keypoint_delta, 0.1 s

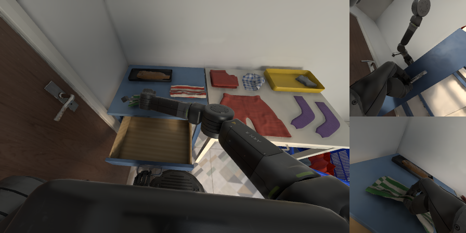R -178 563 480, -18 96 20, -4 -21 98, 0, tips 17 46 121, 19 60 126, 5 56 125, -13 51 122, -27 53 110. L -137 684 81, 7 45 89, -4 89 -45, 0, tips 15 -41 124, 20 -52 125, 4 -50 125, -13 -52 122, -28 -53 109. Base. Head 5 55. Camera 1373, 0 84 54, 100 0 0

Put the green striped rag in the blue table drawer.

R499490486505499519505496518t502525486i501478491m500490495r500500500l500500500 L499499495501500500500500500t502473487i499515493m500502499r502507496l501506498 B500500500
